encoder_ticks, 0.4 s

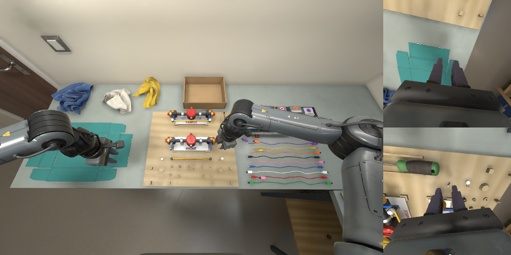R joints 79 35 -102 102 -73 -11 52, 435 -156 75, -1 2 -100, -97 -26 0, 25. L joints 110 68 -123 129 -74 -4 -122, 348 331 171, 0 0 -100, -100 1 0, 25. Torso joints 679. Base. Head 0 66. Camera 219 0 769, 41 0 -91, 0 -100 0
2952,2443,891,3210,1214,1921,2634,25,3302,2826,645,3520,1205,2008,659,25,679,0,0,2048,2046,2799

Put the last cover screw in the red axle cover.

2953,2444,880,3224,1234,1908,2984,25,3303,2826,645,3520,1204,2009,659,25,678,0,0,2048,2046,2799
